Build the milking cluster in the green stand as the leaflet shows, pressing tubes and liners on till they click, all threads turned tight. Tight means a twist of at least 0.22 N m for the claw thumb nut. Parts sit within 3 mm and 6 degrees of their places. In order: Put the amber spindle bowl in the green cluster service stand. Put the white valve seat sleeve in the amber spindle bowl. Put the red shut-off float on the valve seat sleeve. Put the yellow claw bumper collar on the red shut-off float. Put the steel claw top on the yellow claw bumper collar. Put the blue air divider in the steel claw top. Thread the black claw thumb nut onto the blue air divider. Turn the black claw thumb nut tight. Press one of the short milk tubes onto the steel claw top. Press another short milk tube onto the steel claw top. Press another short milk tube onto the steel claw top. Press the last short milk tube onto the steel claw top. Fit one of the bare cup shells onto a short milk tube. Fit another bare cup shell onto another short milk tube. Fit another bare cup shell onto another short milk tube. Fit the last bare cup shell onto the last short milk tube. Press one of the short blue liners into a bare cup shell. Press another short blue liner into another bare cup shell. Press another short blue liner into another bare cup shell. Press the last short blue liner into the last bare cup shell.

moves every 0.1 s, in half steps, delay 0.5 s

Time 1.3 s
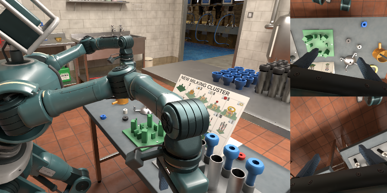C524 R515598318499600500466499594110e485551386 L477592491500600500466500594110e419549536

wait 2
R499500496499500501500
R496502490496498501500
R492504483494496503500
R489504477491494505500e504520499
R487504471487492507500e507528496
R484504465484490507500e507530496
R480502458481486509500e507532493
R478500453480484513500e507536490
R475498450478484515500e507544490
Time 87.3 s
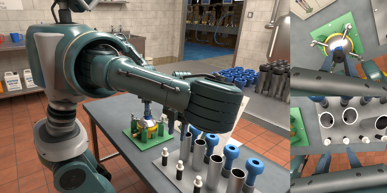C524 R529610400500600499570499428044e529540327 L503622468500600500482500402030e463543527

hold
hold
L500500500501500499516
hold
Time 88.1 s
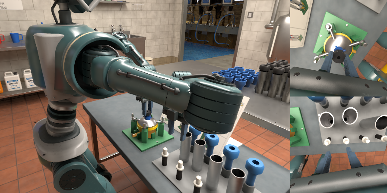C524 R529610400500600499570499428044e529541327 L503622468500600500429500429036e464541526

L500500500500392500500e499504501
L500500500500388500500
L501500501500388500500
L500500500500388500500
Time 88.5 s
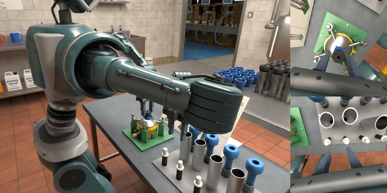C524 R529610400500600499570499428044e529541327 L503622468500600501439501421046e464541526

L500500500500388500500
L500500500500388500500e497508503
L500500500500388500500
L500500500500388500500
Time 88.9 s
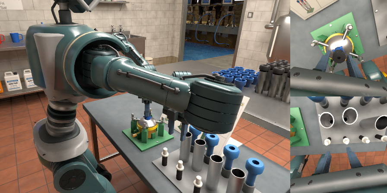C524 R529610400500600499570499428044e529540327 L503622468500600501504501400046e464542527

L500500500500388500500
L500500500500388500500
L500500500500388500500e496510501
L500502500500388500500
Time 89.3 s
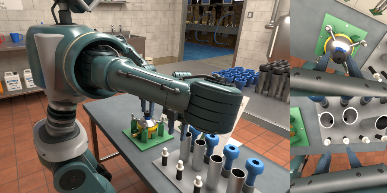C524 R529610400500600499570499428044e529541327 L503622469500600500582501442046e463546527

L500500500500388500500
L499500499500388500500
L500500500500388500500e496512501
L500500500500388500500
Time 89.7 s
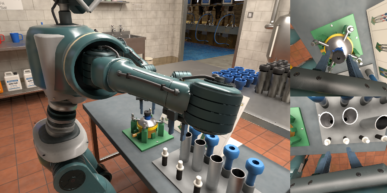C524 R529610400500600499570499428044e529541327 L503622468500600500600500510046e462549528

L500500500500388500500
L500500500500388500500
L500500500500388500500
L500500500500388500500e496516498
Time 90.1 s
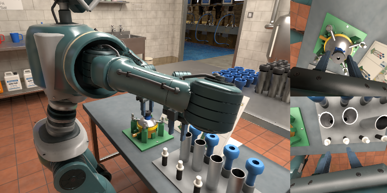C524 R529610400500600499570499428044e529540327 L503622468500600500561500579046e461552528

L500502500500388500500
L500500500500388500500
L500500500500388500500
L500500500500392500500e494520497
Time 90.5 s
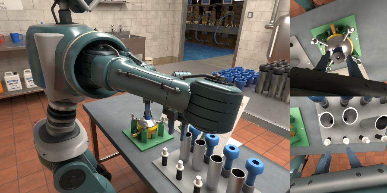C524 R529610400500600499570499428044e529540327 L503622469500600501485499599046e459556528

L500500500500410500500
L500500500500434500460
L500502500500464500460
L500502500500488500460
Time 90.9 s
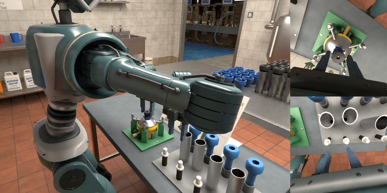C524 R529610400500600499570499428044e529540327 L503622468500600501412499548046e458561527

L500502500500498500465
hold
hold
L500502500500508500500
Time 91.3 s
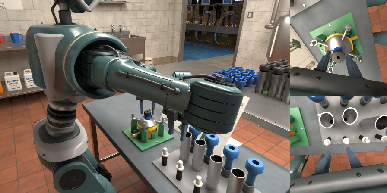C524 R529610400500600499570499428044e529541327 L503622469500600501400500500035e457564527

L500502500500546500500
L500502500500588500500e505476506
L499502499500608500500
L499502499500612500500
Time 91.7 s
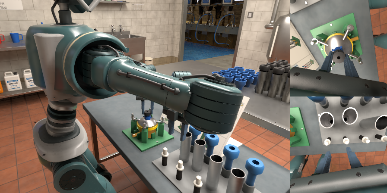C524 R529610400500600499570499428044e529541327 L503622469500600501400500499030e457564527

L497502500500612500500
L497502500500612500500e507478502
L499502501500612500500
L499502501500614500500
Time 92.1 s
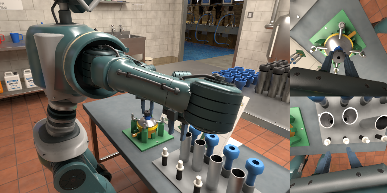C524 R529610400500600499570499428044e529540327 L503622469500600501408499540030e458562527

L499502501501614501500
L499502501501612501500e507476502
L499502501501610501500
L497502503501612501500
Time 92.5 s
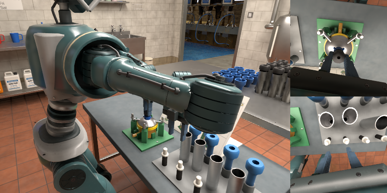C524 R529610400500600499570499428044e529540327 L503622468500600501466499594030e459558528

L497502503501614501500
L497502503501612501500e506478500
L498502504501612501500
L498502504501612501500
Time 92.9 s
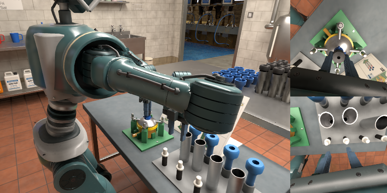C524 R529610400500600499570499428044e529541327 L503622468500600500545500589030e460553528

L498502504501612501500
L498502504501612501500
L500502503501612501500e506482497
L500502503501612501500
